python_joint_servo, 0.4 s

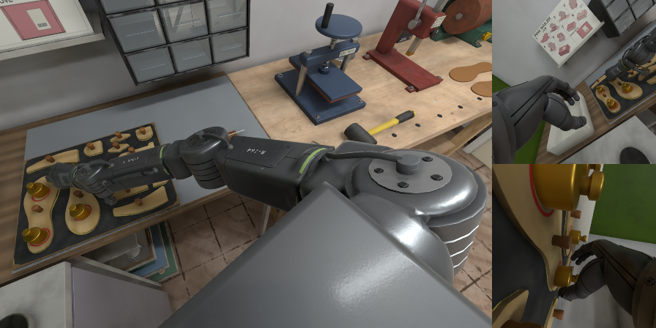R joints 61 -5 -91 44 -9 -21 25, 685 119 51, 80 -14 -58, 26 95 14, 54, tips 12 6 105, 20 73 105, 5 72 105, -8 33 55, -18 33 50. L joints 36 122 -48 140 58 -14 49, 400 340 282, 33 -9 -94, -91 24 -34, 30, tips 13 -18 105, 20 -61 106, 6 -61 106, -8 -34 55, -18 -33 50. Torso joints 842. Base. Head -40 56. Camera 108 -43 600, 43 -36 -83, -64 -77 0
right.servo_j([1.069, -0.087, -1.582, 0.763, -0.165, -0.370, 0.442])
right.gripper.move(0.054)
right.move_thumb(0.012, 0.006, 0.105)
right.move_index(0.020, 0.073, 0.105)
right.move_middle(0.005, 0.072, 0.105)
right.move_ring(-0.008, 0.033, 0.055)
right.move_little(-0.018, 0.033, 0.050)
left.servo_j([0.636, 2.122, -0.844, 2.451, 1.004, -0.242, 0.858])
left.gripper.move(0.030)
left.move_thumb(0.013, -0.018, 0.105)
left.move_index(0.020, -0.061, 0.106)
left.move_middle(0.006, -0.061, 0.106)
left.move_ring(-0.008, -0.034, 0.055)
left.move_little(-0.018, -0.033, 0.050)
torso.move(0.842)
base.move(0.000, 0.000, 0.000)
head.move(-0.700, 0.978)

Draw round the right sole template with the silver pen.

right.servo_j([1.163, 0.080, -1.648, 1.193, -0.021, -0.627, 0.403])
right.move_thumb(0.013, 0.005, 0.105)
right.move_middle(0.005, 0.073, 0.105)
right.move_ring(-0.008, 0.033, 0.054)
right.move_little(-0.017, 0.033, 0.050)
left.servo_j([0.631, 2.126, -0.840, 2.450, 1.010, -0.239, 0.856])
left.move_index(0.020, -0.062, 0.105)
left.move_little(-0.017, -0.033, 0.050)
head.move(-0.697, 0.978)
